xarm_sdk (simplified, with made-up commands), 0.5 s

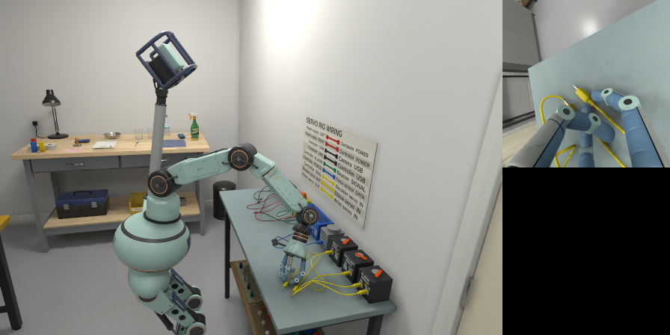R 398 -417 21, -43 -41 -80, 59 55 -59, 26, tips 0 28 103, 15 9 146, -15 9 146. Base. Camera -6 -1339 795, 25 92 -32, 97 -25 3
arm.set_servo_cartesian([398.3, -417.0, 20.6, -143.6, 0.5, 133.0])
arm.set_gripper_position(156)
arm.move_thumb(0.0, 28.0, 102.6)
arm.move_index(15.1, 8.7, 146.3)
arm.move_middle(-15.3, 8.9, 146.4)
base.move(0.0, 0.0, 0.0)

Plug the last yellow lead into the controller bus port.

arm.set_servo_cartesian([398.4, -417.0, 15.5, -143.6, 0.5, 133.0])
arm.set_gripper_position(166)
arm.move_thumb(0.0, 28.0, 101.9)
arm.move_index(15.0, 12.5, 148.1)
arm.move_middle(-14.2, 11.7, 148.2)
